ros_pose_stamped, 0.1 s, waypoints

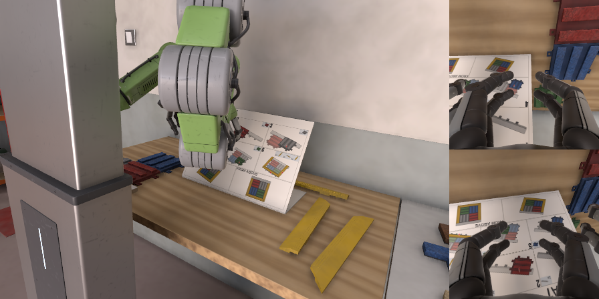R 378 -33 966, 31 17 -93, 3 98 19, 53, tips 19 -35 147, 18 35 146, -18 35 146, -18 -35 146. L 368 118 966, 19 -6 -98, 7 100 -4, 35, tips 18 26 147, 18 -25 146, -18 -26 146, -18 26 146. Base. Camera -382 -545 1227, 80 52 -31, 56 -82 6
right_pose: {position: {x: 0.3775, y: -0.0326, z: 0.9664}, orientation: {x: 0.029, y: 0.983, z: 0.092, w: 0.156}}
right_gripper: {position: 0.0534}
right_thumb: {thumb_x: 0.0185, thumb_y: -0.0348, thumb_z: 0.1465}
right_index: {index_x: 0.0184, index_y: 0.0346, index_z: 0.1464}
right_middle: {middle_x: -0.0184, middle_y: 0.0346, middle_z: 0.1464}
right_ring: {ring_x: -0.0184, ring_y: -0.0347, ring_z: 0.1462}
left_pose: {position: {x: 0.3682, y: 0.1184, z: 0.9655}, orientation: {x: 0.031, y: 0.994, z: -0.025, w: 0.097}}
left_gripper: {position: 0.0352}
left_thumb: {thumb_x: 0.0184, thumb_y: 0.0257, thumb_z: 0.1467}
left_index: {index_x: 0.0184, index_y: -0.0254, index_z: 0.1462}
left_middle: {middle_x: -0.0184, middle_y: -0.0261, middle_z: 0.1464}
left_ring: {ring_x: -0.0184, ring_y: 0.0259, ring_z: 0.1464}
base: {forward: 0.0000, left: 0.0000, turn_left: 0.000}

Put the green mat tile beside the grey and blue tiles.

right_pose: {position: {x: 0.3773, y: -0.0325, z: 0.9665}, orientation: {x: 0.034, y: 0.983, z: 0.090, w: 0.153}}
right_gripper: {position: 0.0536}
right_thumb: {thumb_x: 0.0185, thumb_y: -0.0351, thumb_z: 0.1466}
right_index: {index_x: 0.0184, index_y: 0.0349, index_z: 0.1465}
right_middle: {middle_x: -0.0184, middle_y: 0.0349, middle_z: 0.1464}
right_ring: {ring_x: -0.0184, ring_y: -0.0351, ring_z: 0.1462}
left_pose: {position: {x: 0.3880, y: 0.1467, z: 0.9593}, orientation: {x: 0.033, y: 0.995, z: -0.025, w: 0.096}}
left_gripper: {position: 0.0351}
left_thumb: {thumb_x: 0.0184, thumb_y: 0.0259, thumb_z: 0.1463}
left_index: {index_x: 0.0184, index_y: -0.0258, index_z: 0.1463}
left_middle: {middle_x: -0.0184, middle_y: -0.0264, middle_z: 0.1464}
left_ring: {ring_x: -0.0184, ring_y: 0.0262, ring_z: 0.1465}
base: {forward: 0.0001, left: -0.0001, turn_left: 0.000}
